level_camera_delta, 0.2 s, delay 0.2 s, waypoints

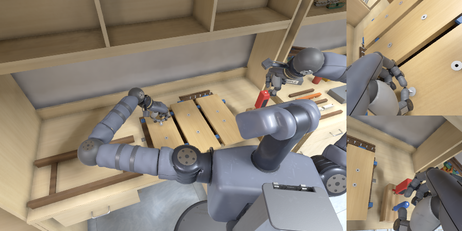R 376 489 601, 0 100 0, 8 0 100, 10, tips 18 29 106, 18 65 108, 6 43 74, -10 40 66, -22 39 59. L -58 770 691, 0 100 0, -94 0 -33, 0, tips 18 -35 107, 19 -54 109, 7 -44 68, -10 -41 61, -21 -40 55. Base. Camera 1624, 0 72 69, 100 -1 0

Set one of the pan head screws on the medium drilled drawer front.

R500500500500501500499t500500500i500500500m500500500r500500500l501500500 L499515499500500500501t500498499i500503499m500500500r500500500l500500500 B500500500
